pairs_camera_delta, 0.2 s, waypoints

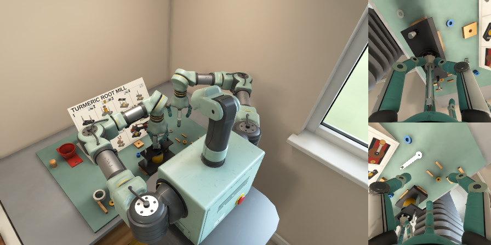R -27 -23 1263, -6 74 67, 87 37 -33, 85, tips 0 -51 147, 44 26 147, -43 25 147. L -126 93 1135, -7 74 67, -80 -44 41, 20, tips 0 18 147, 16 -9 147, -16 -8 147. Base. Camera 986, 6 -74 -67

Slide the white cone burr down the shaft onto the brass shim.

R: position x=+0 y=+0 z=+0 grip=-16 thumb thumb_x=+0 thumb_y=+5 thumb_z=+0 index index_x=-10 index_y=-6 index_z=+0 middle middle_x=+10 middle_y=-6 middle_z=+0 | L: position x=+0 y=+1 z=+1 grip=+6 thumb thumb_x=+0 thumb_y=+3 thumb_z=+0 index index_x=+3 index_y=-2 index_z=+0 middle middle_x=-3 middle_y=-2 middle_z=+0 | base forward=+0 left=+0 turn_left=+0.0
